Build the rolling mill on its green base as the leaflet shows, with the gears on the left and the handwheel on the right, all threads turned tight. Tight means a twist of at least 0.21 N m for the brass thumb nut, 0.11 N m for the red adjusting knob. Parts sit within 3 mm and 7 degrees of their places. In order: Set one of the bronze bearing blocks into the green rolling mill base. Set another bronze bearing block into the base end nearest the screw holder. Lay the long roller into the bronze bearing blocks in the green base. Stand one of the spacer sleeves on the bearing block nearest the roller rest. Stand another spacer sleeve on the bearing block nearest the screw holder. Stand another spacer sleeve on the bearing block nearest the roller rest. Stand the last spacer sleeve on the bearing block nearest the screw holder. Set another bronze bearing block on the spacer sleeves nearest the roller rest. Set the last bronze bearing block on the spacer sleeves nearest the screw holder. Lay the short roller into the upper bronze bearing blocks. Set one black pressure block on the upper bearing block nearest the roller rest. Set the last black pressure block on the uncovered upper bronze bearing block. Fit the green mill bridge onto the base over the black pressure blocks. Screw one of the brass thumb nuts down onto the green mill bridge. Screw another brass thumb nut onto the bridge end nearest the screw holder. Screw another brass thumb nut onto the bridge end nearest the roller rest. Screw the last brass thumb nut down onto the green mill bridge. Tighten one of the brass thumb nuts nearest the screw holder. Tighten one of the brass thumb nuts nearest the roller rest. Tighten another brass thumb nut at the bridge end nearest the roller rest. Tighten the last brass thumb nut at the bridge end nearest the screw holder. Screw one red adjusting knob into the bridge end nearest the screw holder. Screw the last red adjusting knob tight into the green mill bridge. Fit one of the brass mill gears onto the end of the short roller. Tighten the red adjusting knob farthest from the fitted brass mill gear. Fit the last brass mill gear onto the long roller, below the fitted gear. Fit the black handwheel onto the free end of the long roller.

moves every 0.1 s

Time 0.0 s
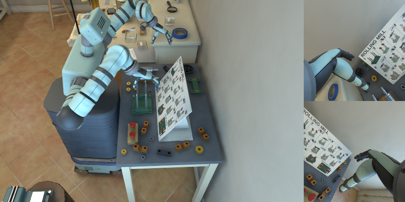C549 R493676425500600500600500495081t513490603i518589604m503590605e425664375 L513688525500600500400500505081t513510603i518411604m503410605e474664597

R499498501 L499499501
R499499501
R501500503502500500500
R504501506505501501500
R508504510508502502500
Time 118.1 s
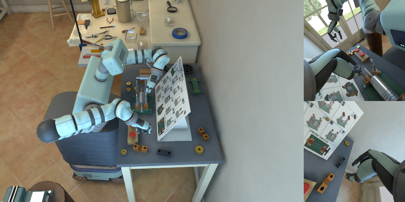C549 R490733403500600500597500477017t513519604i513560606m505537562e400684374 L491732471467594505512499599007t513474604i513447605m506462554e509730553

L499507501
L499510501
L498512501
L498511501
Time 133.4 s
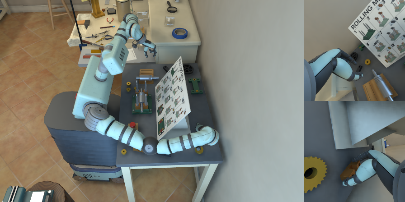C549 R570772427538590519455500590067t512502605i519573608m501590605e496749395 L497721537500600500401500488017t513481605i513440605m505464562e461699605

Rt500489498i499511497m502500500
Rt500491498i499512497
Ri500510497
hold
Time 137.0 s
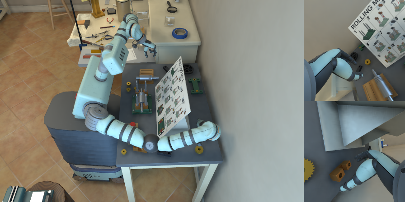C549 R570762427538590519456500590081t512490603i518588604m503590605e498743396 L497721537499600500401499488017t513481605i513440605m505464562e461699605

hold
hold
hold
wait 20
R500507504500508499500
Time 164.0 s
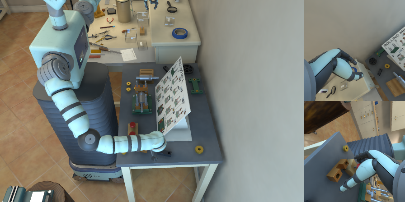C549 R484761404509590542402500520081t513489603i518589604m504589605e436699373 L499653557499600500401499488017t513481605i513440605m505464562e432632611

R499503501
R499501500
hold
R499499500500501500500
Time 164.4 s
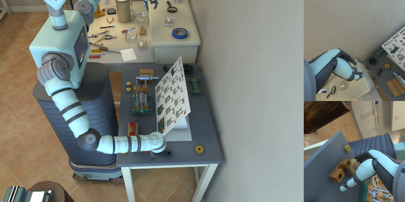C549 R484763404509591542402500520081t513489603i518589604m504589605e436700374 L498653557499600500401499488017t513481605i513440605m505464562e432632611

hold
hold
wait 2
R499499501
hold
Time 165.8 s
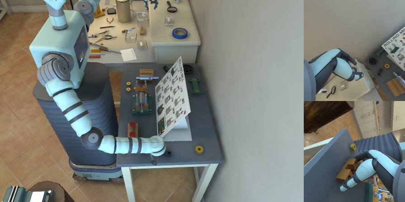C549 R484771404509590542402500520081t513489603i518589604m504589605e437704378 L499653557499600500401499488017t513481605i513440605m505464562e432632611

R499505500
hold
hold
hold
Rt500505501m500494500
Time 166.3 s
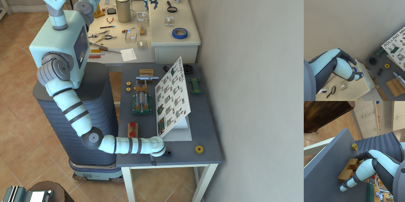C549 R484772404509591542402500520081t513489603i518589604m504589605e437704379 L498653557499600500401499488017t513481605i513440605m505464562e432632611

hold
Rt500505501m500494500
Rt500507500m500494500
Rm500494500
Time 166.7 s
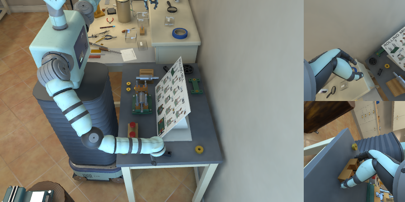C549 R484772404509591542402500520077t513496604i518589604m504582605e437704379 L498653557499600500401499488017t513481605i513440605m505464562e432632611

Rt500501500m500499500
Rt500510502i499492502m500496500
Rt500522502i499485504m500492501
Rt500530500i499482503m500489500
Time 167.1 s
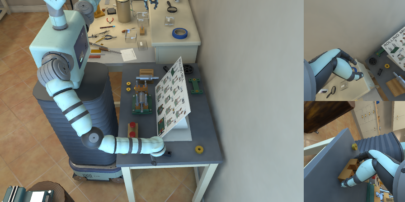C549 R484772404509591542402500520073t513499605i518585606m503582605e437704379 L498653557499600500401499488017t513481605i513440605m505464562e432632611

hold
Rt501528498m501487499
hold
Rt501528499
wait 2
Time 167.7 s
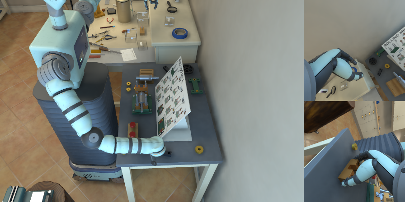C549 R484772404509591542402500520071t513500605i518584606m503582605e437704379 L498653557499600500401499488017t513481605i513440605m505464562e432632611

R499486500
R499471500
R500457503500500499500
R499447508499499499500
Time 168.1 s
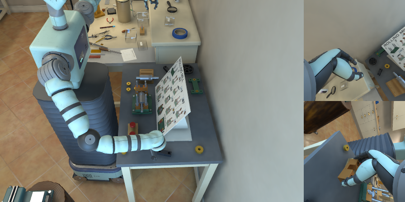C549 R484758405510591541402502520071t514500605i518584606m503582605e435699373 L499653557499600500401499488017t513481605i513440605m505464562e432632611

R498445519499498498500
R499449532499497496500
R500460545500496495500e512494503
R501470554501495496500
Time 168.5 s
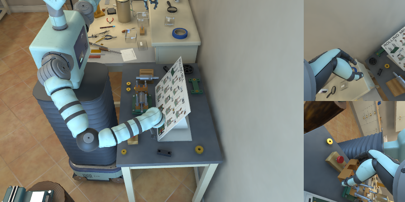C549 R484740421514591540402508515071t514500605i518584606m504582605e437692369 L498653557499600500401499488017t513481605i513440605m505464562e432632611

R502474558502493497500t499528499
R502475558503492498500
R501478558504492501500
R501480557503491503500
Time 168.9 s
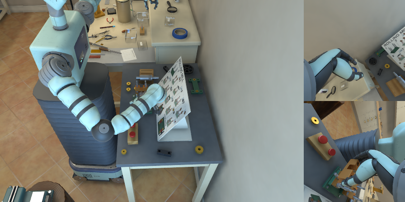C549 R485731444510589544401509505071t513500605i518584606m504582605e450692379 L499653557499600500401499488017t513481605i513440605m505464562e432632611

R500485552501492504500
R500490546500493504500
R499495537499494504500
R498500527499495503500
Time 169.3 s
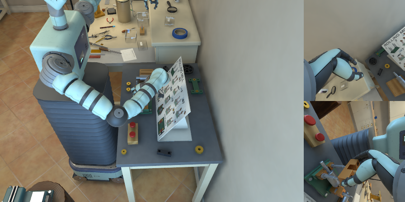C549 R485728466498590543400502492071t513500605i518584606m504582605e462689395 L499654557499600500401499488017t513481605i513440605m505464562e432632611

R498503516499497502500
R499503506
R499501501
R499500499
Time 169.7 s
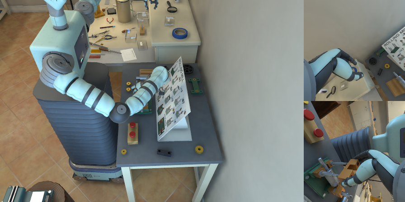C549 R485729470496591542400500491071t513500605i518584606m504582605e464690401 L499653557499600500401499488017t513481605i513440605m505464562e432632611

hold
hold
Rt498528499i499487503m501486500
hold
hold
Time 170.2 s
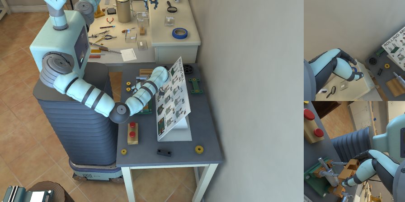C549 R485730470497591542400501491071t512500605i518585606m504583605e464690401 L499653557499600500401499488017t513481605i513440605m505464562e432632611

hold
hold
hold
Rt501528498i498487502
R498498498
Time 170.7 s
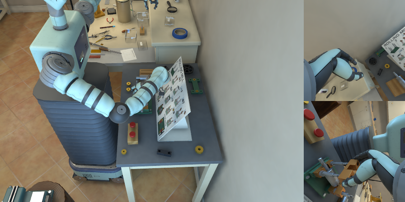C549 R485730470497591542400501491071t512500605i519584606m504583606e464690401 L499653557499600500401499488017t513481605i513440605m505464562e432632611

hold
hold
hold
R499502498502501499500
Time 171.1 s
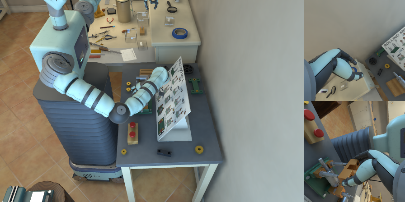C549 R485730469497590543400501491071t512501605i518584606m504583606e464690400 L499653557499600500401499488017t513481605i513440605m505464562e432632611

R499506497504503499500
R499509497503502499500e491514500
R499511498e494512504
R498510499
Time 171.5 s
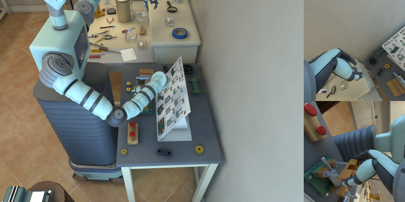C549 R485734469499589546400502493071t512501605i518584606m504583606e460695400 L498653557499600500401499488017t513481605i513440605m505464562e432632611

R499508499
R499506499
R499504499
R499502499
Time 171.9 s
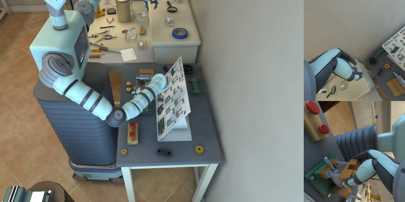C549 R485738469499589546400502493071t512501605i518584606m504583606e460697401 L499653557499600500401499488017t513481605i513440605m505464562e432632611

R499501499t501527499m501485499
R499501499
hold
hold
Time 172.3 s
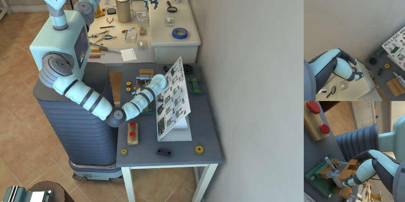C549 R485739469499589546400502493071t512500605i518584606m504583606e459698401 L499654557499600500401499488017t513481605i513440605m505464562e432632611

hold
R499510499
R499522499
R499523499
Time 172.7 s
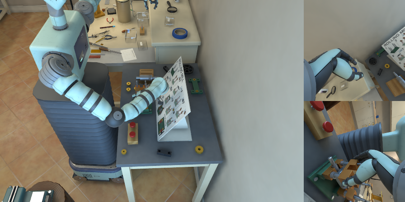C549 R485745469498589546400502493071t512501605i518584606m504583606e458701403 L498653557499600500401499488017t513481605i513440605m505464562e432632611

R499519498t502527498i498488502
R499511498
R499504498
R499501498
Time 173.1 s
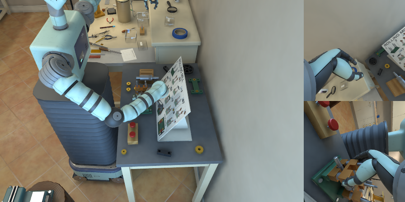C549 R485751469499589546400502493071t512501605i518584606m504583606e456704405 L499654557499600500401499488017t513481605i513440605m505464562e432632611

R499500498
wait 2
R499499499t501514501i499494501m500492500
Rt501500500i501500500m500499500
Rt500499500i500501500m500501500
Rt500499500i500501500m500501500
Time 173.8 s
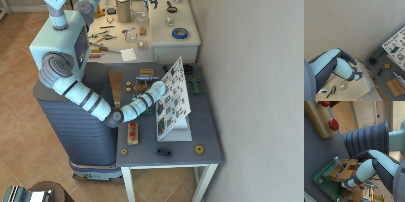C549 R485751469499589546400502493075t512498604i518586605m503585605e456704405 L498653557499600500401499488017t513481605i513440605m505464562e432632611

Rt500499500i500501499m500502500
R499499499t500498500m500503500
Rt501492499i500502499m500504500
Ri500504499
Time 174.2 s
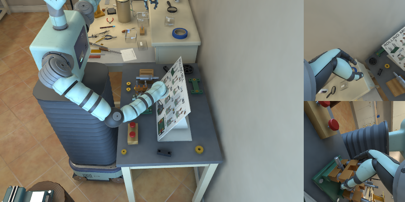C549 R485751469499589546400502493081t512493604i518586605m503588605e456704405 L498653557499600500401499488017t513481605i513440605m505464562e432632611

hold
Ri500504499
Lt500501500i500499500m500500501
Ri500501500 Lt499507501i500491502m500500508
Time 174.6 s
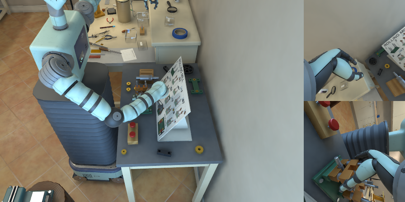C549 R485751469499589546400502493081t513490603i518590604m503589605e456704405 L499654557499600500401499488018t513482605i513439605m505464563e432632611

Lt499517501i500481501m499488529
Lt500525499i503477499m498463540
Lt500522498i503481498m498451532
Li503489498m500464515
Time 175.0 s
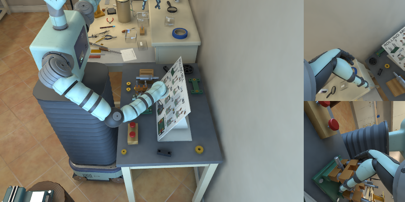C549 R485751469499589546400502493081t513490603i518588605m503589605e456704405 L498653557499600500401499488067t513504605i515416606m503433604e432632611

Lt500506498i503495498m500479501
Lm500490499
hold
Lt500501500
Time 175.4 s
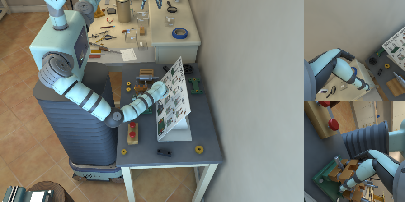C549 R485751469499589546400502493081t513490603i518588605m503589605e456704405 L498653557499600500401499488081t513510603i518414605m503411605e432632611

Li500497499
hold
hold
R499480499 L497516495501510505500t500490501i500505500m500505500
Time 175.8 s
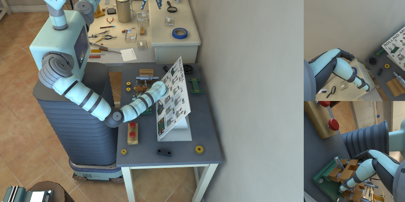C549 R485750469499589546400502493081t513490603i518588605m503589605e456704405 L498654557498600500400498490081t513510603i518412605m503411605e432632611

R499461499 L496536491502521511500t500488501i500511501m500511500
R499448499 L495548488503527512500t500491501i500511500m500512500
R499445496500504501500 L494555487504531510500t500495500m500506500
R499463482498520505500 L493557488503532507500t500496500i500500499m500505500
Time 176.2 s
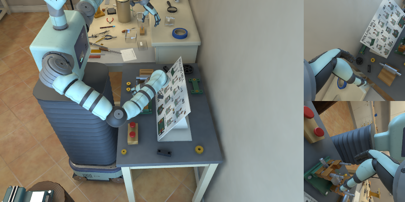C549 R485729467501589545400501500081t513490603i518588605m503589605e461693398 L496678552484598510407481532063t513499605i518425605m503422605e434639612

R500486466496536509500 L492557488501531503500t500498500m500501500
R500499457495542511500 L491556487499530499500t500493500i500503500m500503500
R500503454495543511500e460506458 L491556488497530497500t500498500i500501500m500501500
R502504452495543511500 L491557490495530497500t500493500i500505500m500503500
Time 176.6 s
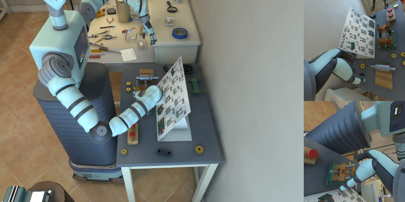C549 R486729448512594533422489561081t513490603i518588605m503589605e447694379 L493704547490599513432484571056t513494605i518426605m503425605e434651614

R504505449495543511500 L492558492493531497500t500502500i500499500m500501500
R504505448494543511500 L493557492492531497500i500499500
R504505449493543511500 L493557492493530497500
R504505451493543510500 L493557492494528498500
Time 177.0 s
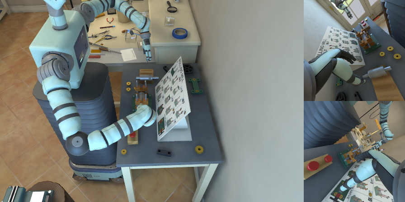C549 R489732424512598514480488597081t513490603i518588605m503589605e429690363 L490730544498600504471495596057t513496605i518426605m503426605e434669613

R504504455494542509500 L493554492496526498500
R503503461495538508500 L494548494497520499500
R502503467495533506500 L496541496498514499500
R502503474496528505500 L497532498499508499500
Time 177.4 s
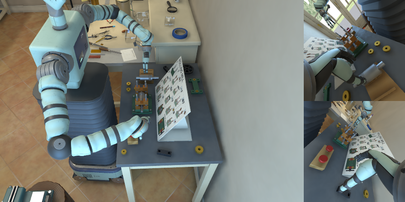C549 R490734407505600502536497593081t513490603i518588605m503589605e417682356 L489752541499600500498500600058t513496605i518425605m503426605e436686607

R501502481498522504500 L498524499500504500500
R500500488499514503500 L499515500
R500499492499509502500 L499507500
R499500496 L500503501500500499500
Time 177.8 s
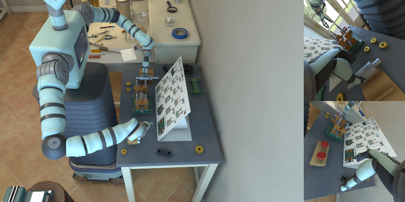C549 R491735402500600500554500584081t513490603i518588605m503589605e414679354 L488758541499600500500500600058t513496605i518425605m503426605e436691605

L500501501
hold
L499499500
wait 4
R499498501
L499499501
R499499501
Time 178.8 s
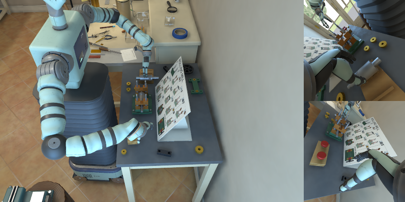C549 R490735402500600500554500584081t513490603i518588605m503589605e414679354 L488759541500600500500500600058t513496605i518425605m503426605e436691605

hold
hold
L500511501
L501522501501501500500
L501523501
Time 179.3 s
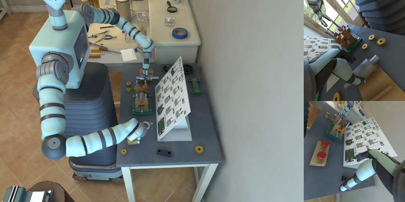C549 R490735402500600500554500584081t513490603i518588605m503589605e414679354 L489764541500600500501500600058t513496605i518425605m503426605e436694603

L500519500
L499513500
L499506500
L499501500
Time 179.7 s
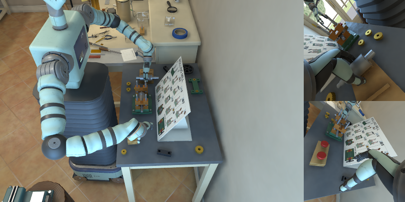C549 R490735402500600500554500584081t513490603i518588605m503589605e414679354 L489770541500600500501500600058t513496605i518425605m503426605e436698600

hold
hold
Lt500495500i500505500m500505500
hold
Lm500505500
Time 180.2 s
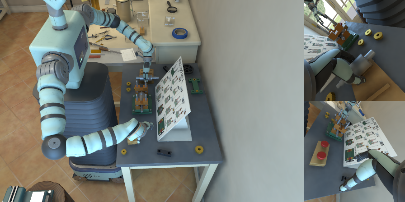C549 R490735402500600500554500584081t513490603i518588605m503589605e414679354 L489770541500600501501499600051t513493605i518429605m503429605e436698600

Lt500496500i500505500m500505500
Lt500496500i500505500m500505500
Lt500496500i500505500m500505500
Lt500496500i500505500m500505500
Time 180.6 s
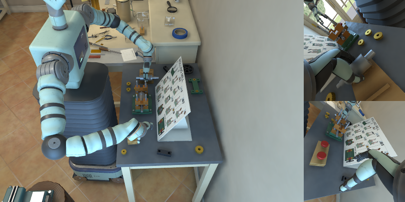C549 R490735402500600500554500584081t513490603i518588605m503589605e414679354 L489770541500600501501499600043t513489605i518434605m503434605e436698600

Lt500496500i500501500m500500499
L499499501t500501500i500501500m500501500
Lt501490499i500507499m500504499
Lt502479495i500515497m500509498
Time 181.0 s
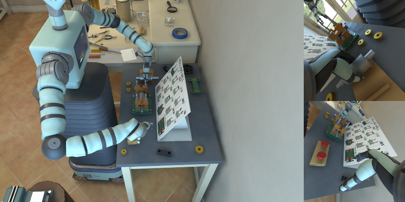C549 R490735402500600500554500584081t513490603i518588605m503589605e414679354 L489770541500600501501499600039t513487605i518435605m503435605e436698600

Lt502470491i500520495m500511497
hold
Lt502471491i499521494m501513496
hold
Lm500513497
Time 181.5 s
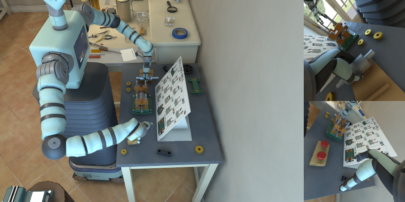C549 R490735402500600500554500584081t513490603i518588605m503589605e414679354 L489771541500600501501499600035t513484604i518437605m504436605e436698600

hold
L499491500
L499478500500499500500
L502463493499492501500
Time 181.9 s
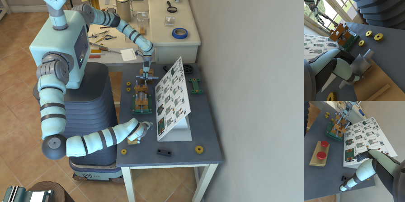C549 R491735402500600500554500584081t513490603i518588605m503589605e414679354 L489767541500600501500499600036t513485605i518437605m503437606e436696602

L505452482499480503500
L506444473499472505500
L504446470499470505500
L500453469499470504500
